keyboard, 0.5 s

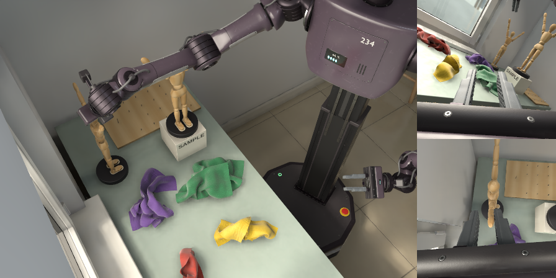R -353 973 788, -39 80 45, 74 -1 67, 21. L 464 1296 726, -99 -12 -7, -1 -43 90, 30. Base. Camera 2207, -1 82 58, 100 2 0

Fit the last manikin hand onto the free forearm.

R> a26 r64 w60 k6 q16 l7 z41 L> w1
